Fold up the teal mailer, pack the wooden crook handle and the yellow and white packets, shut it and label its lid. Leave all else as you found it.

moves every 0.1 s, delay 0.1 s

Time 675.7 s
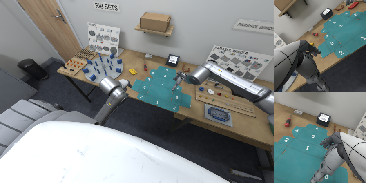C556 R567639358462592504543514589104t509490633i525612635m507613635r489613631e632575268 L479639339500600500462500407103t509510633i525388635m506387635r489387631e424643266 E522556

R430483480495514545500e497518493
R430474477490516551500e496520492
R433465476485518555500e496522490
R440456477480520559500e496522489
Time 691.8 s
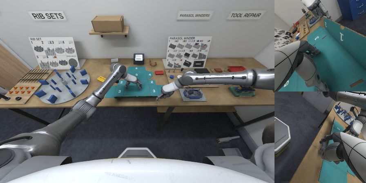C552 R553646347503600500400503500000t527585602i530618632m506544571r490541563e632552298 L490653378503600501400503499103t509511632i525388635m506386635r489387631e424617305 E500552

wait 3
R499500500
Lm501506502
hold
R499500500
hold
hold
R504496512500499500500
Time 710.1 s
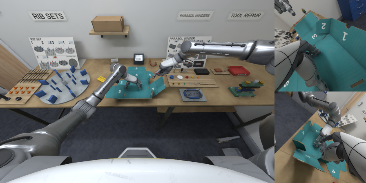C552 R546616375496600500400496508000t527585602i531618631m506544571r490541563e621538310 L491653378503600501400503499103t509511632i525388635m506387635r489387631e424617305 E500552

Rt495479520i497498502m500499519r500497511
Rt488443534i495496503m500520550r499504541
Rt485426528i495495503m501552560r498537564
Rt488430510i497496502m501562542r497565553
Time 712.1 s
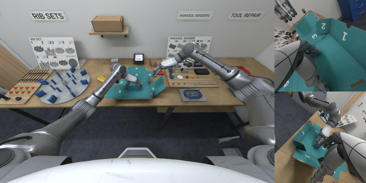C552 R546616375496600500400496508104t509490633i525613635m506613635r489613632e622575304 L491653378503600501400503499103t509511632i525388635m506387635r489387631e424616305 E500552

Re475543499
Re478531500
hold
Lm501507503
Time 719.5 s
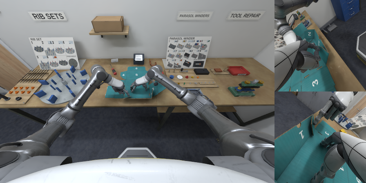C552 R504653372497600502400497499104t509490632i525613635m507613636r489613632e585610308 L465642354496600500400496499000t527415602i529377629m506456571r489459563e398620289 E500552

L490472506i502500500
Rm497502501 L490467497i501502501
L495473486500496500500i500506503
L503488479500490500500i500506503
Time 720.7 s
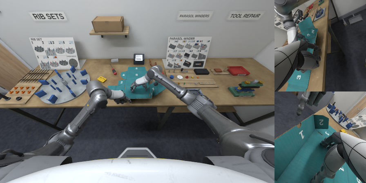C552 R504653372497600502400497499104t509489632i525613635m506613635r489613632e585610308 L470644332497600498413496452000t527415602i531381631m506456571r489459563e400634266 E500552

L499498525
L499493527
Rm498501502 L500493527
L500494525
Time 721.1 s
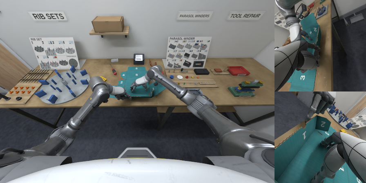C552 R504653372497600501400497499104t509489632i525613635m506613635r489613632e585610308 L470643342497600499412496452000t527415602i532381631m506456571r489459563e401632272 E500552

L500493514i499500500e505497512
L499492497
L499483488
L499469489
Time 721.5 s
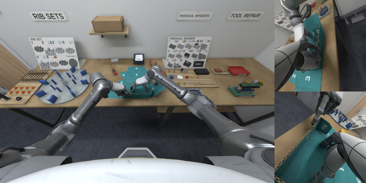C552 R504653372497600501400497499104t509489632i525613635m506613635r489613632e585610308 L470640345497600499412496452000t527415602i531382631m506456571r489459563e402630276 E500552

L495468498499502500500
L486482510499505501500
L474492521499509502500
L465494528498513503500e482477519
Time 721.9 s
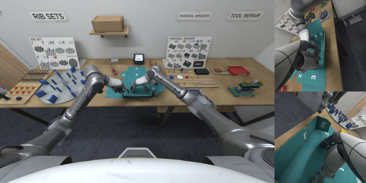C552 R503653372497600502400497499104t509489632i525613635m506613635r489613632e585610308 L465629346495600499410495457000t527415602i531381631m506456571r489459563e399625282 E500552

L459494533498516504500e482472523
L456494535498517505500e483469525
L458496540499515505500
L464500546499511504500
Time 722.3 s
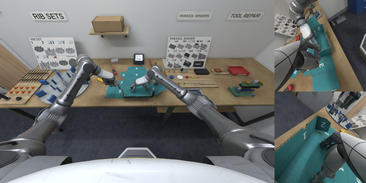C552 R504653372497600502400497499104t509489632i525613635m507613635r489613632e585610308 L447627361489599498403489480000t527415602i531381631m506456571r489459563e391614291 E500552

L473507550499506504500
L481513553
L488519554501499503500
L491522554501497504500
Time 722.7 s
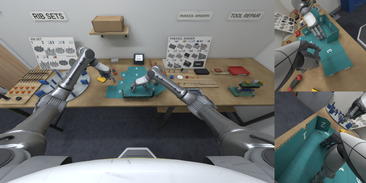C552 R504653372497600502400497499104t509489632i525613635m507613635r489613632e585610307 L436630383485599497402485488000t527415602i531381631m506456571r489459563e393602304 E500552

L494527543
L497534525
L499535510502499502500
L501529503
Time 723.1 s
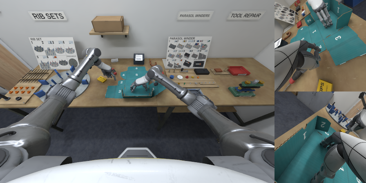C552 R504653372497600501400497499104t509489632i525613635m507613635r489613632e585610307 L433643398482598496403482486000t527415602i531381631m506456571r489459563e403595315 E500552

L501522500501500501500
L502516500
L501511500
hold
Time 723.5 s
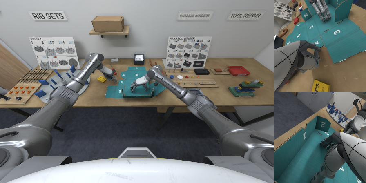C552 R504653372497600501400497499104t509489632i525613635m507613635r489613632e585610307 L434651398481598497403481485000t527415602i531381631m506456571r489459563e406597314 E500552

Rm498501501
hold
hold
L502501501500500503500
L505499501499500504500
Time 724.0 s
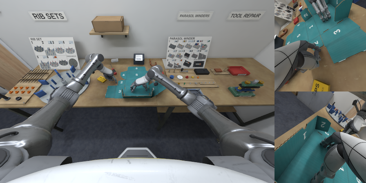C552 R504653372497600502400497499104t509489632i525613635m507613635r489613632e585610307 L433652398482598497403482485000t527415602i531381631m506456571r489459563e406598314 E500552

L507500501
L508501500500500502500
Rm497500501 L507501500
L505503500500500499500
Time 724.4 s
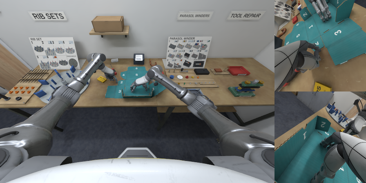C552 R504653372497600501400497499104t509489632i525613635m507613635r489613632e585610307 L436651399479598497403478485000t527415602i531382631m506456571r489459563e408598315 E500552

L500509500502500488500i501497499
L495516499503500477500
L493519499504500472500i501494498
L496518499504500472500i501494498
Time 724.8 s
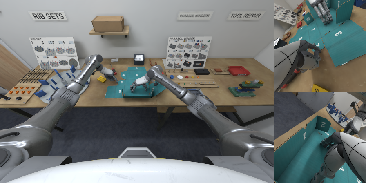C552 R504653372497600502400497499104t509489632i525613635m506613635r489613632e585610308 L436654399496600499401496485000t527415602i530385632m506456571r489459563e406600313 E500552

L499507499503499482500i501494498
L502495500502499492500i501494498
Rm498501501 L505486500501500496500i501493498
L509484500500500496500i501493497
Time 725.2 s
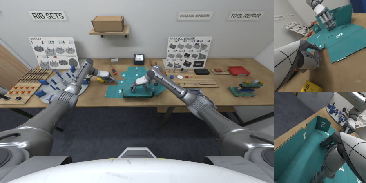C552 R504653372497600501400497499104t509489632i525613635m506613635r489613632e585610307 L436657398524597504404524485000t527415602i531384632m506456571r489459563e405601311 E500552

L513484500500500496500i501493497
Rm498501502 L516486500500500496500i501493497
L518490501i501492497
L518494501
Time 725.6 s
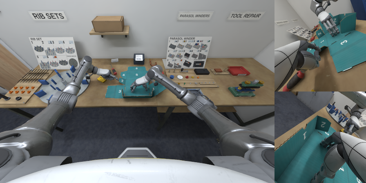C552 R504653372497600501400497499104t509489632i525613635m506613635r489613632e585610307 L440650399530595505406530485000t527415602i531380631m506456571r489459563e405602310 E500552

L518496500500500502500
L518496500500500504500i500497499
L519493501499500509500i500498499
L522491501498500514500i500499499
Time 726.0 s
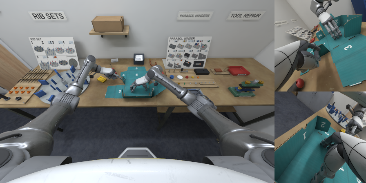C552 R504653372497600501400497499104t509489632i525613635m507613635r489613632e585610307 L448648399528596504405528485000t527415602i532376629m506456571r489459563e407604310 E500552

L524493501498500516500i500501500
L525497500497500516500i500501500
L523501501497500516500i499503501
L520504501497500515500i499504501
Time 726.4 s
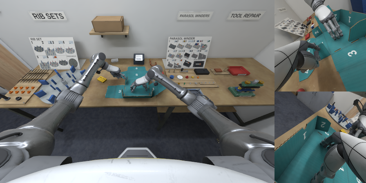C552 R504653372497600501400497499104t509489632i525613635m507613635r489613632e585610307 L457645399506600501401506485000t527415602i532377629m506456571r489459563e411602314 E500552

L515507501498500512500i499504501
L510510501499500508500i500503501
L507511500500500504500i500503501
L504509500i500503501
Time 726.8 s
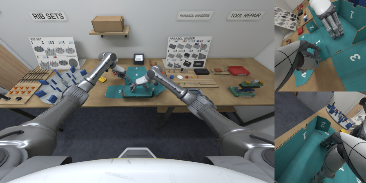C552 R503653372497600501400497499104t509489632i525613635m507613635r489613632e585610307 L463648399488599498402487485000t527415602i531381630m506456571r489459563e418600317 E500552

L499498500i500502501
Rm498500501 L495485500i500501501
L489476500500500498500
L482474500500500496500i500499500
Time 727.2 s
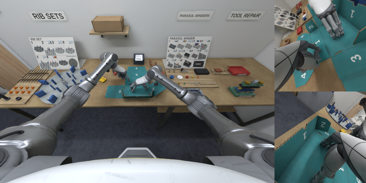C552 R504653372497600501400497499104t509489632i525613635m507613635r489613632e585610307 L463646399487599498402486485000t527415602i531384632m506456571r489459563e418599317 E500552

L475473500500500496500i500498499
L472473499500500496500
L483473494500502498500
L495475489500504501500i500499500
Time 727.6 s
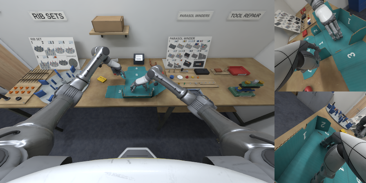C552 R504653372497600501400497499104t509489632i525613635m507613635r489613632e585610307 L453634398492600499401492485000t527415602i531382631m506456571r489459563e410596317 E500552

L489482483499503504500
L474491477499503504500
L460503475499502503500
L452511475498500503500
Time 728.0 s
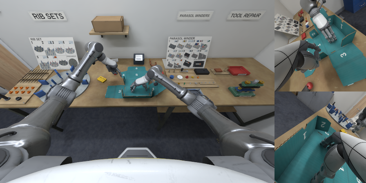C552 R503653372497600501400497499104t509489632i525613635m507613635r489613632e585610307 L447626391488599500401488490000t527415602i531381631m506456571r489459563e401596313 E500552

L450516475498500503500
L451516476499500503500
L452518477499500503500
L456521479499500503500
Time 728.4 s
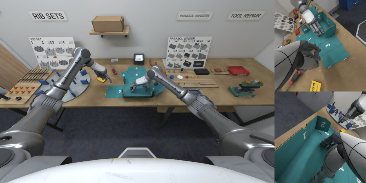C552 R504653372497600501400497499104t509489632i525613635m507613635r489613632e585610307 L426632380484599499402484490000t527415602i531381631m506456571r489459563e387600301 E500552

L472527486
L488532493499500501500
L497528498
L500520500
